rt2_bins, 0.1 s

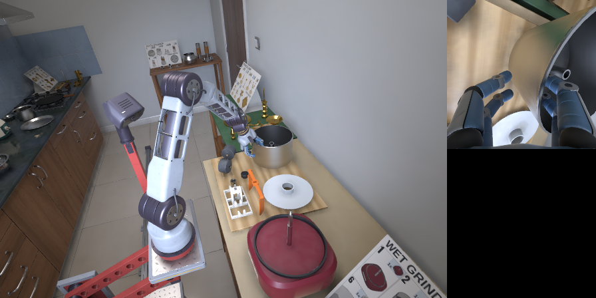R 762 355 104, 38 9 -92, 90 21 39, 30, tips 18 -23 146, 18 23 146, -18 23 146, -18 -23 146. Base. Camera 419 -671 870, 14 81 -56, 96 -25 -12

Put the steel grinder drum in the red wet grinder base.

0 128 128 126 128 128 128 193 128 128 128 128 128 128 128 128 128 128 128 128 128 128 128
